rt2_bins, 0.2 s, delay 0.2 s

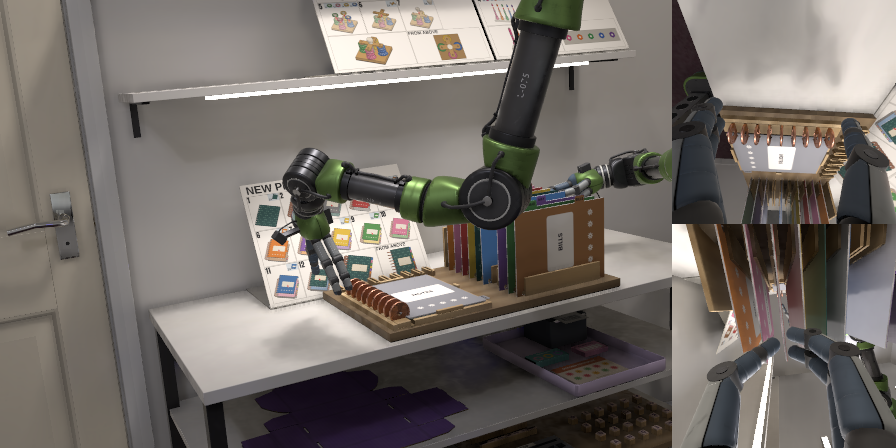R 573 -204 945, -3 98 -21, -100 -3 2, 7, tips 0 -13 146, 12 11 147, -12 11 146. L 494 445 894, -1 -21 -98, 100 -7 0, 126, tips 0 75 146, 12 -74 147, -12 -74 146. Base. Camera -796 1016 1295, 89 -41 -21, -43 -90 -8

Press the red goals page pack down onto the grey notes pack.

0 129 140 128 128 128 128 241 128 128 128 128 128 128 128 128 128 128 128 128 128 128 128 0 128 128 128 128 128 128 128 128 128 128 128 128
